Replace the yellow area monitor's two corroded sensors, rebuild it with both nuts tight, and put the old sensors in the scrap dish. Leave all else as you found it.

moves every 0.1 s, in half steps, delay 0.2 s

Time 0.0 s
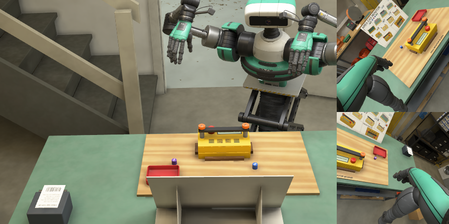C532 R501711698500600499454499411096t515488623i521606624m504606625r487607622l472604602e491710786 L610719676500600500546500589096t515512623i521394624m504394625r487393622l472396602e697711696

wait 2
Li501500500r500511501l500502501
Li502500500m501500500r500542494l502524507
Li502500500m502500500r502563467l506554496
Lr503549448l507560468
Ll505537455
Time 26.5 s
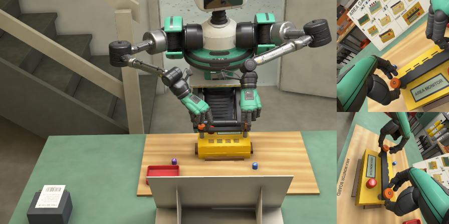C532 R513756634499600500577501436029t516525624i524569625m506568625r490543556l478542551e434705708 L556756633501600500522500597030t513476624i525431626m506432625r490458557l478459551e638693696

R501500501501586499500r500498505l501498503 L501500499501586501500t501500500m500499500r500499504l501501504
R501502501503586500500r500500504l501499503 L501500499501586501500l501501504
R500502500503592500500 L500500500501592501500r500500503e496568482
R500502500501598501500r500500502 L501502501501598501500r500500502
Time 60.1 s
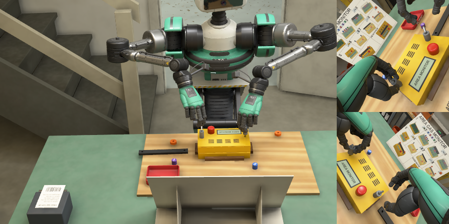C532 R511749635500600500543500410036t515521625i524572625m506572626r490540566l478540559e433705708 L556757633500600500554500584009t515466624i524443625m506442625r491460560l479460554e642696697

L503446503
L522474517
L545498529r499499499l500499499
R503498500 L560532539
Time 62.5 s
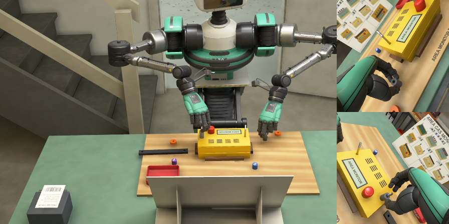C532 R513759635500600500545500411025t515527625i524568625m506566626r490540566l479539560e434708707 L578778648500600500554500584012t515468624i524441625m506441625r490458556l478458551e660708714

R499512501t500503500i500495500m500495500 Lt500505500i500492500m500493500r500501501l500501501
R499504501t500504500i500495500m500494500 Lt500508500i500489500m500490500r500503503
Rt500504500i500495500m500494500 Lt500506500i500492500r500501506l500502505
Rt500499500i500495500m500499500 Lr500500505l501501504
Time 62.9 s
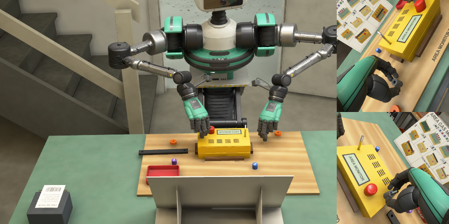C532 R513763635500600500545500411013t515532624i524562625m506558626r490540566l479539560e434711707 L578777648500600500554500584024t515473624i524434625m506434625r490459558l478459552e660708715

Rt500499500i500495500 Lr500501503l501502504
Rt500506498i500499499m500496498 L499496501r500500502l501501503
Rt501512497i499498499m500493498r500500498l500501498 L499484501r500500502
R501496501t501513496m500493497r500500497l501500497 L499466501r500500502e500484503
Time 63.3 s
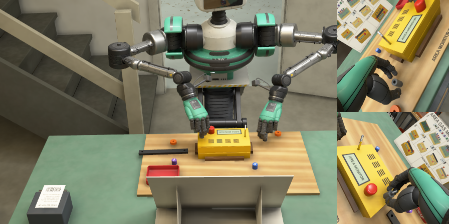C532 R513763635500600500545500411011t515531625i524558626m506557626r490540566l479539560e434711707 L578777648500600500554500584031t515476624i524430625m506430625r490460563l479462557e660708715

R501482501t501512497i499496499r500500497l501500497 L496444499500498500500r500500502l500500501
R501464501t501511497r500500497l501500497e503480500 L489424497500494500500l500500501
R501452501t501512497i499495498m499492497r500500497 L466412491500488500500
R501446501r500500497l500500498 L444410485501482501500l500499501
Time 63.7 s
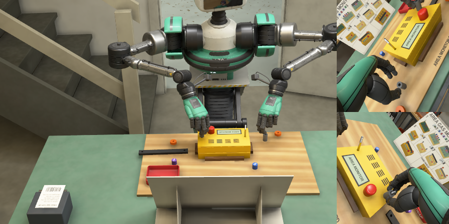C532 R513760635500600500545500410009t515534624i524559626m507557626r490540563l479539556e434709707 L577766647500600499552500585032t515476624i524430625m506430625r490460565l479462559e660704715

R499444501t501513496i499495498m499492496r500500497l500500498 L421426476501474501500
R497446503t501515495i499494498l500500498 L403448469500466500500e413440423
R480472517m500492496r500501497l500501498 L391472466500462500500e392446418
R460498531t501513496i499495498m500493497l500501498 L390490468500462500500e382460425
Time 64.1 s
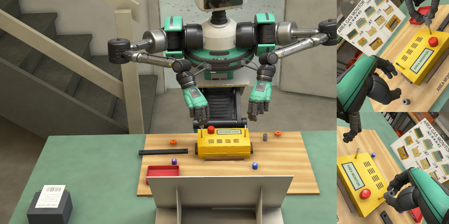C532 R513749635500600500545500410008t515534624i524559625m506556626r490540559l479539554e434705708 L561751642500600500535500594032t515476624i524430625m506430625r490460566l479461560e647693703

R443534542t500511497i499496499m500494497 L399514471500466500500e382484434
R439558546t500510497r500501499l500501499 L410532474497470500500e395500446
R446574545 L438550482499478501500e421512462
R454576536r499501499l500501499 L466556488499488501500
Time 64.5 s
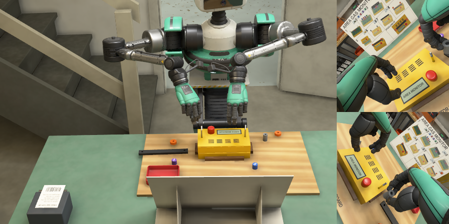C532 R504752642500600500545500410009t515534624i524559625m507556626r490541557l479540552e428707714 L542752636501600501513499599032t515476624i524430625m506430625r490460566l479461560e628688691

R467574526 L489548494
R479570518 L499532499
R489556511r500502499 L501514499
R494542506
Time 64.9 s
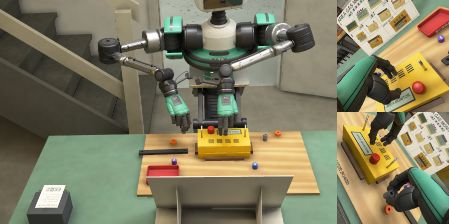C532 R495770650500600500545500411009t515534624i524559625m507556626r490542556l478542551e420714727 L535762634500600500505500600032t515476624i524430625m506430625r490460566l479461560e615692685

R499528501
R500518500
R500512500e500498500
R500510500e500498500
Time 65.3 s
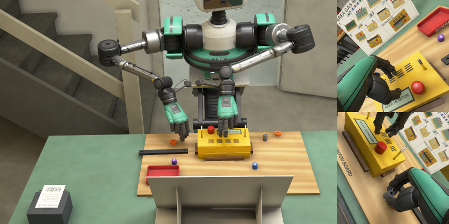C532 R494777650500600500545500411009t515534624i524559625m507556626r490543556l478542551e420716727 L535763634500600500505500600032t515476624i524430625m506430625r490460566l479461560e616693685

Re501498499
hold
hold
L500500500500498500500
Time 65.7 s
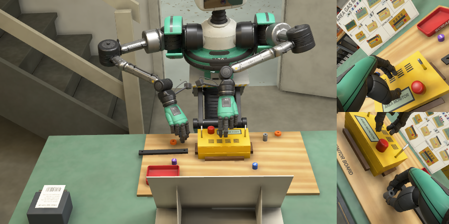C532 R494778650500600500545500411009t515534624i524559625m507556626r490543556l478542551e420716727 L535763634500600500505500600032t515476624i524430625m506430625r490460566l479461560e615692685

hold
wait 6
Lt500502501i500496500m500499501
Lt500516502i500481499m500489501r500500504l500501501
Lt499536498i499464495m500475499r498491529l501501514
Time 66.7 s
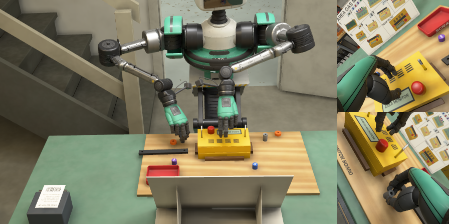C532 R494778650500600500545500411009t515534624i524559625m507556626r490543556l478542551e420716727 L535763634500600500504500600032t515476624i524430626m506430625r490460566l479461560e615692685

Lt500549487i497451485m498452489r495457548l497480540
Lt498542482m498456485r494425537l492437538
Lt500525484i498478487r497427511l489417507
Lt501510491m499486491r502452490l493438483
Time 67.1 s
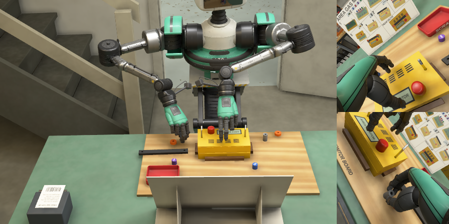C532 R494778650500600500545500411009t515534624i524559625m507556626r490543556l478542551e420716727 L535763634500600500504500600096t515520619i522384617m505391620r487436609l477453592e615692685

Lr503479490l499474481
Lr502491494l501492492
Rt500505499i499498499m500497499 L503508500t500495504i500505504m500505504r501503504l502502502
R500498500t500501500i500499500m500499500 L504524499500502500500r500504504l501503504
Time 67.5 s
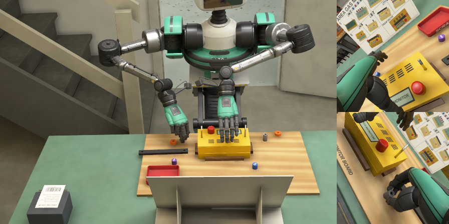C532 R494778650500600500545500411009t515534624i524559625m507556626r490543556l478542551e420716727 L535763634500600500504500600096t515536607i521371607m504370609r487371606l469377585e615692685

R500496500t500499500i500501500m500501500 L503534500t500496504i500505504m500505504r500505504l502505506
Rt500499500i500502500m500502500 L501536499t500497503i500504504m500504504r500506504l501505505
R501496501t500498500i500503500m500502500 L500530500i500504504m500504504r500505504
R501496501t500498500i500503500m500503500 L500522500t500497502i500505504m500505504r500505504l500505504
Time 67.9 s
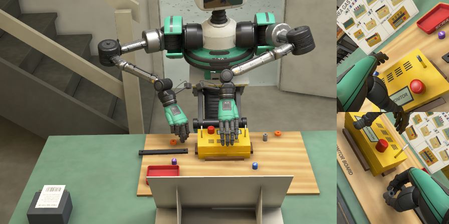C532 R494778650500600500545500411012t515532625i524560626m507558626r490543556l478542551e420716727 L536768634500600500505500600096t515531611i521376612m504376613r487375610l471381590e615696684

R500488500t500493499i500508500m500510499r500498504l500499503 L500514503t500497502i500507505m500506504r500504503l500505504
R500476500t500488499i500512500m500515499 Lt500497502i500507504m500506503r500505504l500505504
R500468500t500484500i500516500m500517500r500498507l501498506 L500500500t500496502i500507504m500505503r500505503l500505504
R501470501t500485500i500515500m500516500r500500504l501499503 Lt500496502i500506503m500505503r500505503l500505504
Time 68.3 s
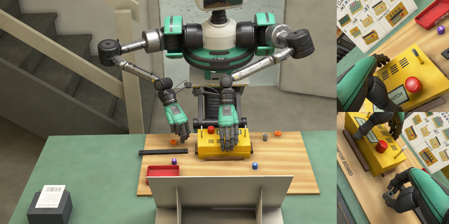C532 R494776650500600500545500411024t515527624i524567626m507565626r490542558l478541552e420715727 L536773634500600500505500600096t515527614i521383618m504382619r488382615l472388596e615697683

R501480501i500509500r500500504 Lt500495503i500499500m500504503r500506503l500505503
Rl500500502 Lt500498502i500499499m500504503r500505503l500505503
Rr500500502 Lt500501499m500505503r500504503l500504502
Rr500500502 Lt501500500i500502501m500501500r500501500l500500501
